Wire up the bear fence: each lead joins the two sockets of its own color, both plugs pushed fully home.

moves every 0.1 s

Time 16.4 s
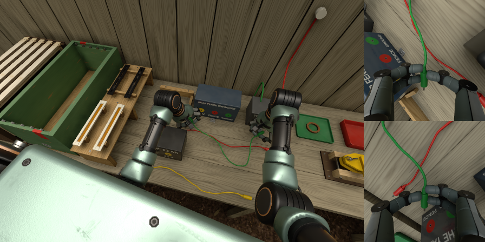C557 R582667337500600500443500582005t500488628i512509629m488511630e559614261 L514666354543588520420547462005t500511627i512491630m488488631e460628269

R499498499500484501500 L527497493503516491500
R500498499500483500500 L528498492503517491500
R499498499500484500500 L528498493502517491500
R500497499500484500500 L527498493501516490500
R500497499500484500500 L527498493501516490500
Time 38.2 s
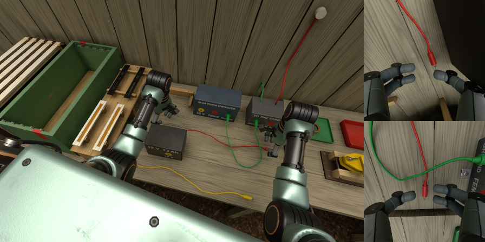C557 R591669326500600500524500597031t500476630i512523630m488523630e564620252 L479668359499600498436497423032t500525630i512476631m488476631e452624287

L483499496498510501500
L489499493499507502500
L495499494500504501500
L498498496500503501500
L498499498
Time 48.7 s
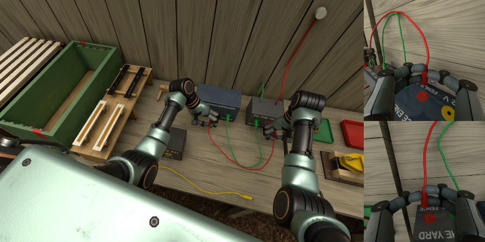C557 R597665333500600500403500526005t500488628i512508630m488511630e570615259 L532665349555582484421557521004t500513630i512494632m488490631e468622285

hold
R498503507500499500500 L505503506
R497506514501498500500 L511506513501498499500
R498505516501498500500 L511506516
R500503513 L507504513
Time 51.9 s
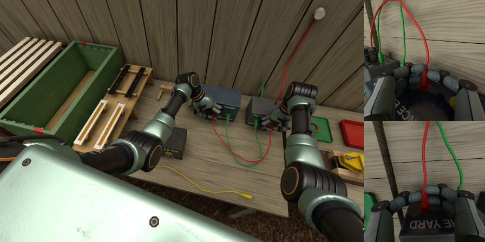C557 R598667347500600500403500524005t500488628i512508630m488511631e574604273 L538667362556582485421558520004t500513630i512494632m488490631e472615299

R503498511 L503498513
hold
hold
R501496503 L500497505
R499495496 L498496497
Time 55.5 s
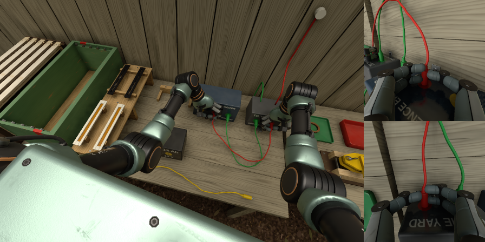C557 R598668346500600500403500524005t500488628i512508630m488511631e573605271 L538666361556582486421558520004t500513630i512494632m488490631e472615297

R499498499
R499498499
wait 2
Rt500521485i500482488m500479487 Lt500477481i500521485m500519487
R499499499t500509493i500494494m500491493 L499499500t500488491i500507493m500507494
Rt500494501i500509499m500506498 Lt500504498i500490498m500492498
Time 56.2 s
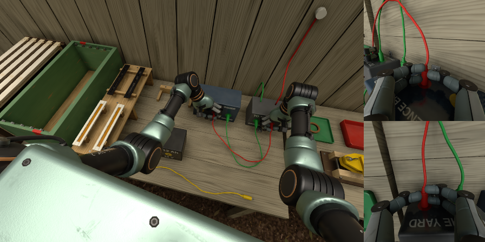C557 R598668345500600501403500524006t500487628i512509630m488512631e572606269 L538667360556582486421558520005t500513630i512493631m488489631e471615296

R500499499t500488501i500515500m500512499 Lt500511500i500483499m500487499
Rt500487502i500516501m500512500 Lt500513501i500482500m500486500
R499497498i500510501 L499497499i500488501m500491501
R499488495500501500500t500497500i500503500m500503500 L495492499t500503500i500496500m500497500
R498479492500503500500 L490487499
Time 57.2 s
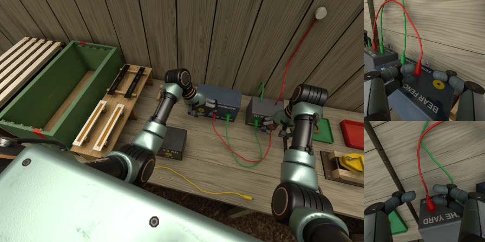C557 R595660335500600501415499552031t500476629i512523630m488524630e569614261 L527658359553585497415553507031t500524629i512477631m488477630e466621289

R495501479499519501500 L486494494500488505500
R495501479500519500500 L486495494500488505500
R494502479500519500500 L486495494500488504500
R494501479500519500500 L486495494500488504500
R494501479500519501500 L486494494500487505500
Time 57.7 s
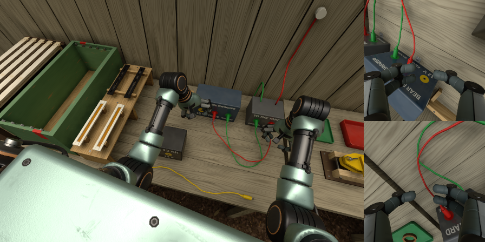C557 R592661324500600501438499578031t500476629i512523630m488524630e565620252 L519656357545589508412546488031t500524629i512477631m488477630e465624281

R495501479500519501500 L486495495500488505500
R495501478500519500500 L486495495499488505500
R495501478500519500500 L485495495499488505500
R494501479500519500500 L485494495499487504500
R495501479500519501500 L484495494498488504500
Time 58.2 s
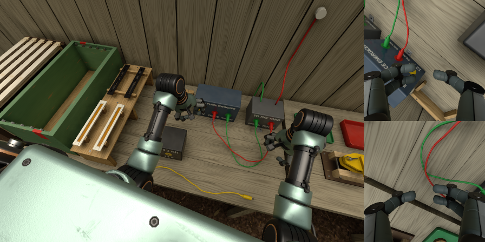C557 R590662313500600502468498595031t500476629i512523630m488524630e562625242 L511653355535592515414538467031t500524629i512477631m488477630e465626276

R494501479500519501500 L484495495498488504500
R495501478500519500500 L484494496498488504500
R494501479500519500500 L484495495498488504500
R494501479500520500500 L483495495498487505500
R494501479500519500500 L484495495498488504500
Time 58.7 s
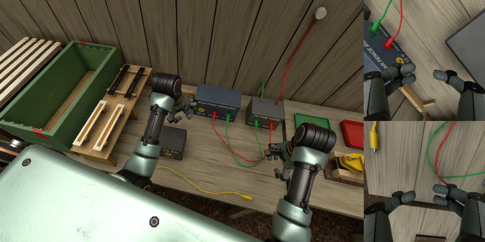C557 R587662302500600503504497600031t500476629i512523630m488524630e559628232 L503651353524595519421530446031t500524629i512477631m488477630e465626273

R495501479500519500500 L485494495497488504500
R495501479500519500500 L485495495497488504500
R495501479500519500500 L485494495498487504500
R495501479500519500500 L486495495498488504500
R494501479501519500500 L486495495497488504500
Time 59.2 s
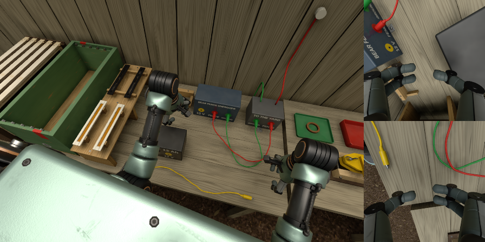C557 R584663292501600503538497592031t500476629i512523630m488524630e555630221 L495649351513597518433522429031t500524629i512477631m488477630e464627272

R494501479501518500500 L487495495497488504500
R495500483500515500500 L489496496498490503500
R497500489500510500500 L493497497499493502500
R498500493500506500500 L495498498499496501500
R499500496500503500500
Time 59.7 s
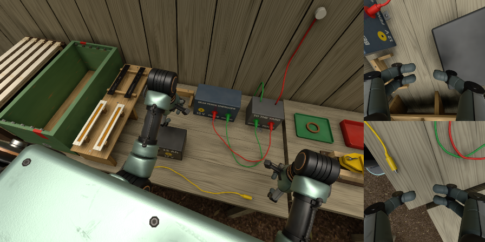C557 R583664285502600504556496583031t500476629i512523630m488524630e552630214 L490647349507598516443517420031t500524629i512477631m488477630e464627273

hold
hold
R500499499500500500500 B499500501
B494498510
B483496526
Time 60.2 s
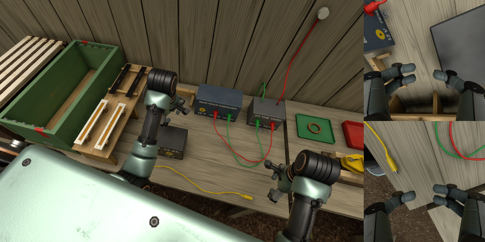C557 R582664284501600503557497582031t500476629i512523630m488524630e552630212 L490648349507598516443517420031t500524629i512477631m488477630e464627273

B470492544
B461489556
B456487564
R500499497 B455487566
B458487563
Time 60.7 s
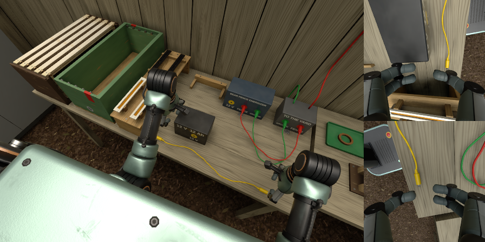C557 R583664285502600503557496582031t500476629i512523630m488524630e553630215 L491647349507598516443517420031t500524629i512477631m488477630e466627276

B467490550
L501500502 B477493535
B489497517
hold
hold
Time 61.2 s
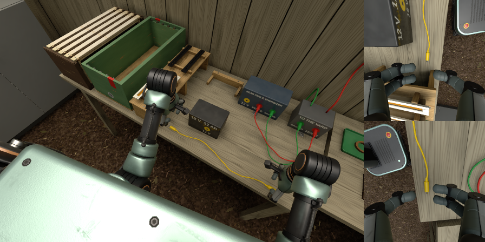C557 R583664285502600503557496582031t500476629i512523630m488524630e553630214 L490647350507598516443517420031t500524629i512477631m488477630e464627274

hold
hold
hold
hold
hold
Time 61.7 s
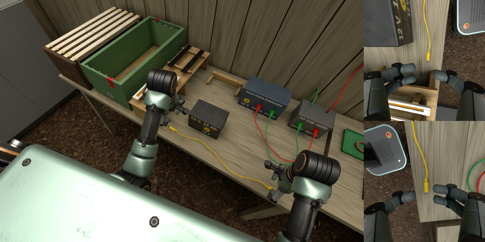C557 R583664285502600503557496582031t500476629i512523630m488524630e553630213 L490647349507598516443517420031t500524629i512477631m488477630e464627273

hold
hold
hold
R500502498 L500512499497500501500
R500505498499500500500 L501525499494500502500
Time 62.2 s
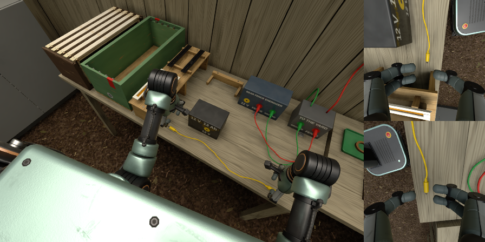C557 R583665285502600503557496582031t500476629i512523630m488524630e553630213 L491651349506599513443514419031t500524629i512477631m488477630e463627274

R500507498498501501500 L501536499492500503500
R500508498498501501500 L501539499492500504500
R500507498 L501533499493500503500
R499504498499500501500 L501523499495500502500
R499502498 L500513499497500501500
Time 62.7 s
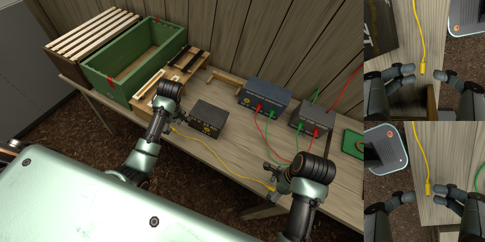C557 R583668284500600500557500582031t500476629i512523630m488524630e554630213 L491667349500600501442501418031t500524629i512477631m488477630e463626276

L499507499
hold
L500500499500500500500
L500499499
hold
R500500500t500502500i500498500m500497500 L500500499t500497500i500503500m500502500
R502506503t500504498i500497499m500497499 L500506501500499500500t500496499i500504499m500503499
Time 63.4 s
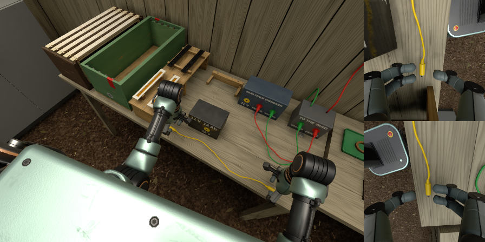C557 R583669284500600500557500582030t500476629i512523630m488523630e554630213 L491669349500600500442500418030t500524629i512477631m488477630e463626276

R503513506t500502500i500498500m500497500 L501513504t500498500i500502500m500502500
R503519504t500505498i500496499m500496499 L501519504t500495497i500504498m500504498
R501522502t500501501i500498501m500498501 L500522501t500499501i500503501m500502501
R500517499t500503501i500496501m500496501 L500517499t500497501i500504501m500504501
R499509499t500502501i500496501m500496501 L500508498t500498502i500504501m500504501
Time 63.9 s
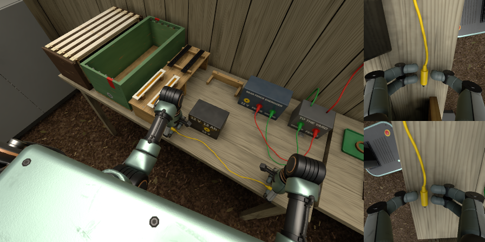C557 R584678286500600500557500582021t500480629i512519630m488519630e555630212 L491678350500600500443500418021t500520629i512482631m488481630e462626276

Rt500503500i500495500m500495500 L500502499t500497500i500505500m500505500
R500501499t500503500i500495500m500495500 Lt500496500i500505500m500505500
Rt500503500i500495500m500495500 Li500505500m500505500
Rt500503500i500495500m500495500 Lt500497500i500505500m500505500
Rt500503500i500495500m500495500 Lt500501500i500505500m500501500
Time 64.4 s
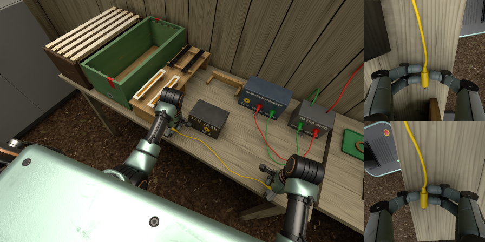C557 R584678286500600500557500582011t500484629i512512630m488512630e555630213 L492678350500600500443500418010t500515629i512489631m488488631e462626277

Rt500498500i500495500m500501500 L499501499t500502500i500505500m500499500
Rt500504498i500497498m500497498 Lt500495497i500504498m500505498
Rt500514492i500489494m500489494 Lt500484490i500510493m500513493
Rt500523485i500483489m500482489 Lt500476483i500516488m500519488
Rt500524482i500481487m500480487 Lt500476483i500519487m500521487
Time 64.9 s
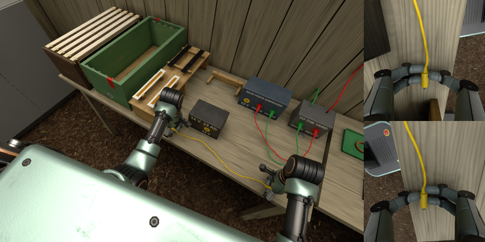C557 R584679286500600500557500582006t500487628i512508630m488511629e555630213 L492679350500600500443500418006t500513628i512492630m488489630e462626277

R499499499m500479487 L500499498
R499494500500498500500t500522483i500481487 L501492497501503500500
R499486503500496500500 L502484495502506499500i500520487
R500478508501493499500t500522483i500480487 L503478493504511497500t500478483m500522485
R499475512501489499500 L504477490505515496500
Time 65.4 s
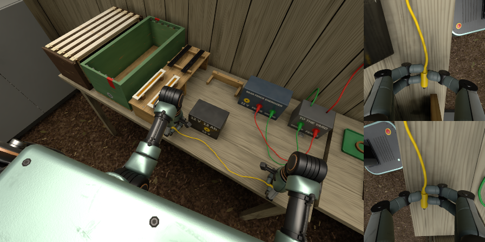C557 R584674287500600501553499585005t500488628i512509630m488511630e554630215 L492673348502600503436504423005t500512628i512491630m488489631e462627273

R498479516502487499500 L506481489506517495500
R499485518502487499500 L507487489505517495500
R499491519502487500500 L508492489505517494500
R499494521502487500500 L508494489505517494500
R499497521502487500500 L508496489504517494500
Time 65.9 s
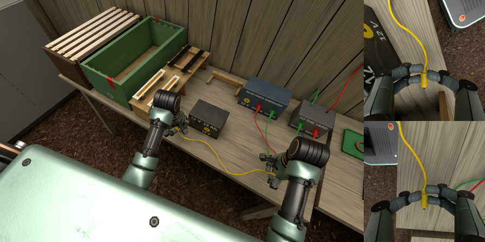C557 R584667297501600504531496595005t500488628i512508630m488511630e553629224 L496667343514598511417518447005t500512627i512491630m488489631e462628264

R499497520502487500500 L509496489503517493500
R499497520502487500500 L508497489503517493500
R499497521502487500500 L508498489503517493500
R499498521502487500500 L509497490503518493500
R499498520502487500500 L509497490502517493500
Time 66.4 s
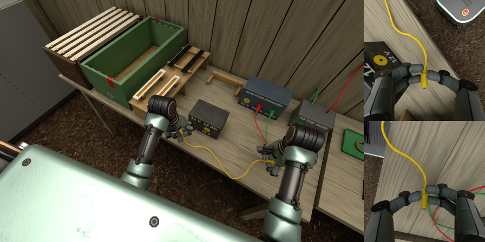C557 R583666309499600507508493599005t500488628i512508630m488511630e554628234 L502666338529595509408531477005t500512627i512491630m488489631e459629260

R498497520502487500500 L508497490501517492500
R498497521503487500500 L508498490501517492500
R499497521502487500500 L508498490501517492500
R499497521502487500500 L509498489500517492500
R499497520502487500500 L509497490499517493500
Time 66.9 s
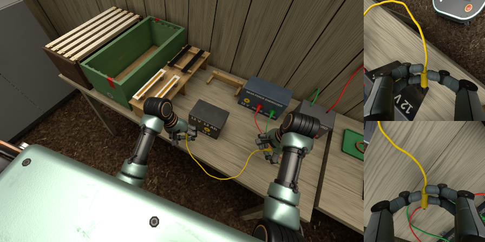C557 R583665319497600509486490599005t500488628i512508630m488511630e556625242 L506665333543591501410542504005t500512627i512491630m488489631e454630260

R499497520502487501500 L509497490499518493500
R499497520502487501500 L509497490499518492500
R499497521502487500500 L509497490498517492500
R499497521502487500500 L509498491497517493500
R498497521502487501500 L509498491497517493500
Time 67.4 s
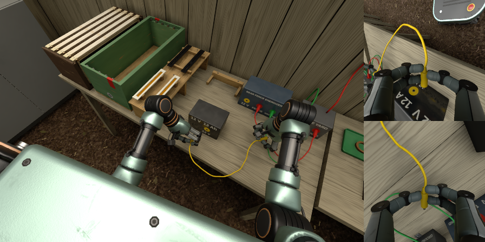C557 R582664332494599511461487591005t500488628i512508630m488511630e559621251 L512664327552583481423555532005t500512627i512491630m488489631e453629265

R498497521502487501500 L510497491497517493500
R498497521502486501500 L510497490497517493500
R498497521502486500500 L510497490496517494500
R499497520502487500500 L509498490496517494500
R498497517502490501500 L508498492496514495500
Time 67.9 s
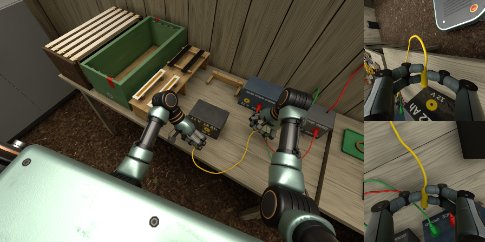C557 R581663343490599512440484578005t500488628i512508630m488511630e562615261 L517662322552575459443566549005t500512627i512491630m488489631e457628272

R499497512501493501500 L506498494497510497500
R499498507501495500500 L504498495498507498500
R500498504501497500500 L502499496499504499500
hold
hold
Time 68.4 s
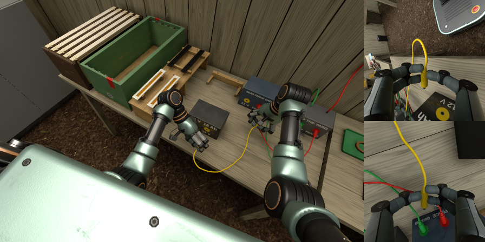C557 R581663347488598512434483573005t500488628i512508630m488511630e564612264 L519662320550572451451570553005t500512627i512491630m488489631e460627275

hold
B501498504
B504491517
B509481535
B514471552
B517467559
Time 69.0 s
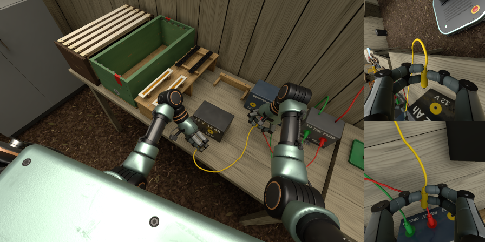C557 R581663347488598513434483573005t500488628i512508630m488511630e565612264 L520662320550571451451570553005t500512627i512491630m488489631e462627275

B517467559
B513474548
B508483532
B504493514
hold
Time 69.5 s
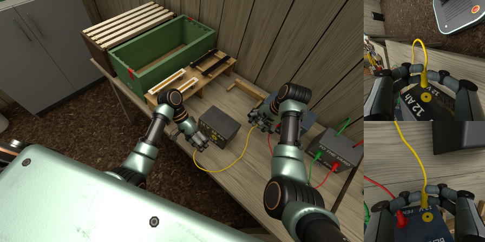C557 R580663347488598513434482573005t500488628i512508630m488511630e563612264 L518662320550572451451570552005t500512627i512491630m488489631e459627274

hold
hold
hold
hold
R500499499 L500499499
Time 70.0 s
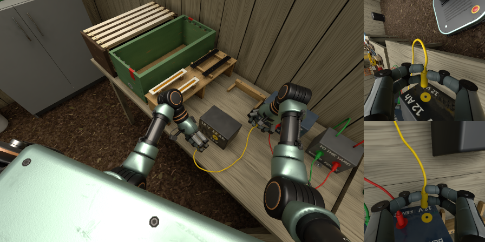C557 R581663347488598513434483573005t500488628i512508630m488511630e564612264 L519662320550572451451570552005t500512627i512491630m488489631e460627275

hold
R503501502 L504502501
R509505507501498499500 L511506504500501499500
R515508512501497499500 L518508507500502499500
R517510514501497499500 L522509508500502499500
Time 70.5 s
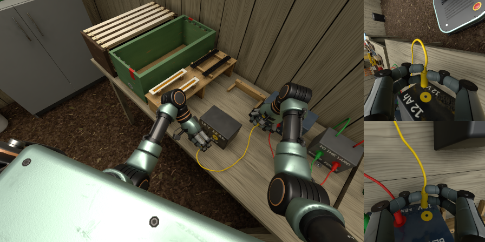C557 R584665350488598513432483571005t500488628i512508630m488511630e567609267 L523664322550571450453570553005t500512627i512491630m488489631e463626277

R516508513 L520508509
R512504509501499499500 L513505507
R507501505 L507502505
R503499502 L503500502
L501499501
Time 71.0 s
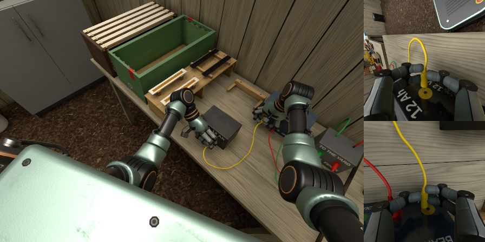C557 R590668355489598513430483570005t500488628i512508630m488511630e572604271 L530667325550571450454571553005t500512627i512491630m488489631e468623282

hold
hold
R500499500
R496498501 L500500502
R493497502 L500500504
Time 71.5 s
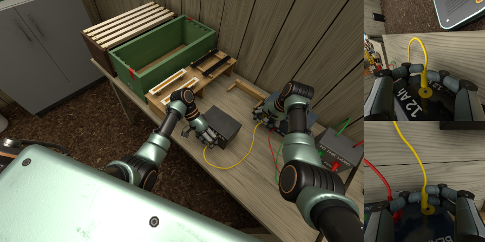C557 R589668355489598514430483570005t500488628i512508630m488511630e572604271 L530667326550571450453571553005t500512627i512491630m488489631e468623283

R495498502 L501499504
R500499502 L502499503
R504498502 L504498503
R504498502 L505498504
R503499502
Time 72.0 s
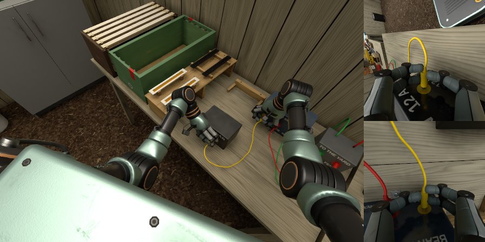C557 R589668357489598513430483570005t500488628i512508630m488511630e572602273 L531667328550571450453571553005t500512627i512491630m488489631e469622285

hold
hold
R505498503
R507497505
R508497506
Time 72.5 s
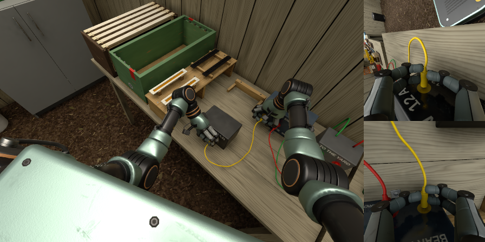C557 R590668358489599513430483570005t500488628i512508630m488511630e573600275 L531667329550571450454571553005t500512627i512491630m488489631e470622286

R509496507
R509496507
hold
Rt500523482i500479486m500478485
hold
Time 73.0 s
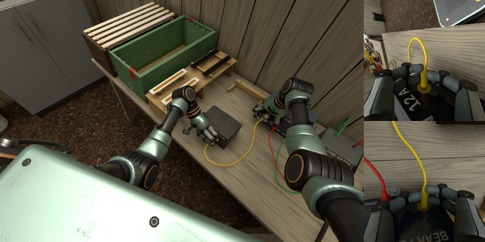C557 R591668359489599513430483570005t500488628i512508630m488511630e575598277 L532667329550571450454571553005t500512627i512491630m488489631e470622286

hold
R504497503
R503497501
R502498500
R500498499
hold
